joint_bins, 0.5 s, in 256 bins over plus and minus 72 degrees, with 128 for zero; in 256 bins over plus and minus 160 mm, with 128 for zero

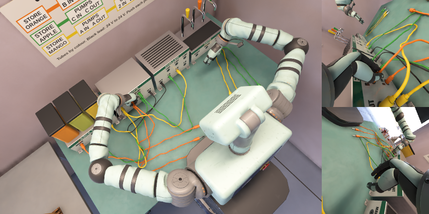R joints 44 85 -28 106 144 -84 -40, 450 -300 148, 12 1 -99, 1 100 1, 20, tips 12 23 104, 18 55 105, 4 55 105. L joints 79 60 -65 88 133 -69 -37, 552 147 115, 12 -1 -99, 1 100 -1, 7, tips 15 -28 105, 18 -46 106, 4 -51 105. Torso joints 210. Base. Camera 51 242 1104, 36 -17 -92, -64 -76 -10

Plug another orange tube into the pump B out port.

129 127 127 127 128 127 128 63 128 128 128 128 128 128 128 128 128 129 125 128 123 129 126 126 0 133 103 108 127 146 116 128 138 122 128 128 128 128
